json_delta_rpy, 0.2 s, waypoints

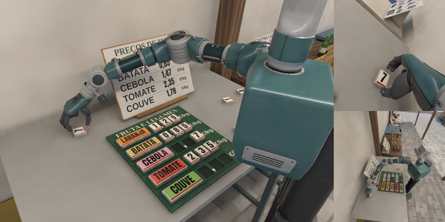R 707 -23 920, 9 -6 -99, 60 80 1, 53, tips 15 13 124, 24 81 125, 7 81 125, -10 40 66, -21 39 60. Base. Camera 90 535 1536, 32 -75 -58, -91 -41 3

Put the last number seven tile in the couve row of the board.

{"arm": {"position": {"x": -0.8, "y": 1.4, "z": -9.3}, "rotation": {"roll": 0.1, "pitch": 0.1, "yaw": 0.4}, "thumb": {"thumb_x": -0.1, "thumb_y": 0.1, "thumb_z": 0.0}, "index": {"index_x": 0.0, "index_y": -0.3, "index_z": 0.0}, "middle": {"middle_x": 0.0, "middle_y": -0.8, "middle_z": 0.0}, "ring": {"ring_x": -0.1, "ring_y": -0.1, "ring_z": 0.0}, "little": {"little_x": 0.4, "little_y": 0.0, "little_z": 0.0}}, "base": {"forward": 0.1, "left": 0.1, "turn_left": 0.0}}
